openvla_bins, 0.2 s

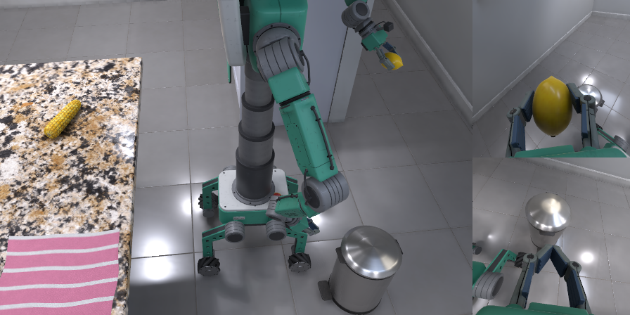R 298 272 1628, 70 44 56, 8 73 -68, 0. L 557 -337 1535, 66 74 11, -58 60 -56, 52. Base. Camera 1951, 0 -68 -74

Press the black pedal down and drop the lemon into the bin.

128 128 128 128 128 128 0 128 128 128 128 128 128 113 153 149 107
